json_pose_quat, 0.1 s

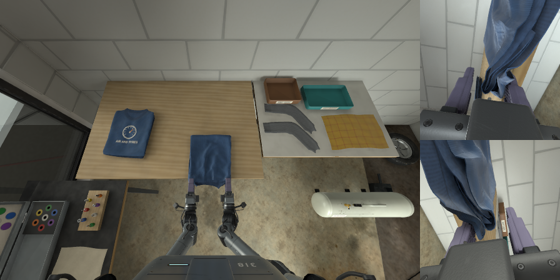R 301 -105 32, 100 0 -7, 7 0 100, 48. L 298 109 32, 100 1 -7, -7 0 -100, 48. Base. Head 0 69. Camera 216 0 925, 36 0 -93, 0 -100 0
{"right": {"position": [0.301, -0.105, 0.032], "rotation": [0.481, 0.516, 0.519, 0.482], "gripper": 0.048}, "left": {"position": [0.298, 0.109, 0.032], "rotation": [0.484, -0.518, 0.517, -0.480], "gripper": 0.048}, "base": [0.000, 0.000, 0.000], "head": [0.000, 1.199]}

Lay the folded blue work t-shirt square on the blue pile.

{"right": {"position": [0.305, -0.104, 0.037]}, "left": {"position": [0.303, 0.109, 0.038]}}
